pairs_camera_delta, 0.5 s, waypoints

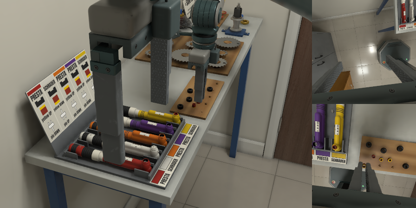R 131 -23 1221, -1 85 53, 38 -48 79, 11. L -21 21 515, 0 85 53, 38 -49 79, 128. Base. Camera 1542, 1 -85 -53

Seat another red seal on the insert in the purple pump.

R: position x=-68 y=+11 z=-96 rotation rx=+0.0 ry=+0.1 rz=-0.2 grip=-10 | L: position x=+0 y=+1 z=+0 rotation rx=+0.0 ry=+0.0 rz=+0.1 | base forward=+0 left=+0 turn_left=+0.0
